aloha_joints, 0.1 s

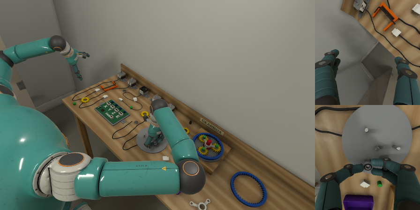R joints 97 81 -65 116 93 -87 64, 465 -252 29, -1 -1 -100, 100 -9 -1, 14, tips 0 -16 129, 12 15 130, -12 15 131. L joints 64 85 -13 121 -113 94 -104, 541 359 144, 53 14 -84, -71 -46 -53, 126, tips 0 75 145, 12 -74 147, -12 -74 147. Torso joints 364. Base. Camera 9 -541 782, 61 40 -68, 61 -79 9
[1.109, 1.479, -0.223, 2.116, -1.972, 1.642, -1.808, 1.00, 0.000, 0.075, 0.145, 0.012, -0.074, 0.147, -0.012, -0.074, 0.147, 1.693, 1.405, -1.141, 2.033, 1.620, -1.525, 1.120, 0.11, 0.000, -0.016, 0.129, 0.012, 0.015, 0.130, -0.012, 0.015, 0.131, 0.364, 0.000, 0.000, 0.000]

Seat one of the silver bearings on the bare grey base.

[1.109, 1.479, -0.223, 2.116, -1.972, 1.643, -1.808, 1.00, 0.000, 0.075, 0.145, 0.012, -0.074, 0.147, -0.012, -0.074, 0.147, 1.693, 1.405, -1.141, 2.033, 1.620, -1.526, 1.120, 0.14, 0.000, -0.019, 0.129, 0.012, 0.017, 0.130, -0.012, 0.017, 0.131, 0.364, 0.000, 0.000, 0.000]
